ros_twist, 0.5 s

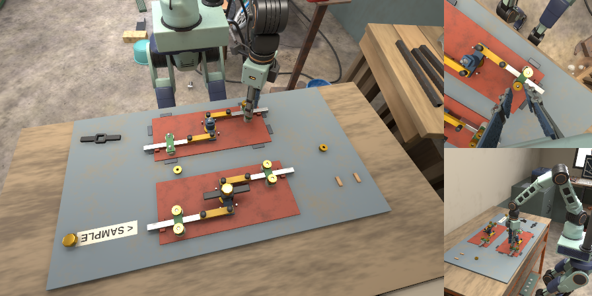R 414 173 87, 1 1 -100, -79 62 0, 31. Base. Camera 863 -27 615, -51 12 -85, 20 98 2

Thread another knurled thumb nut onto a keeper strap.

twist: {linear: {x: 0.142, y: 0.190, z: 0.049}, angular: {x: -0.01, y: 0.01, z: 1.90}}
gripper: {position: 0.041}
cmd_vel: {linear: {x: 0.000, y: 0.000}, angular: {z: 0.000}}
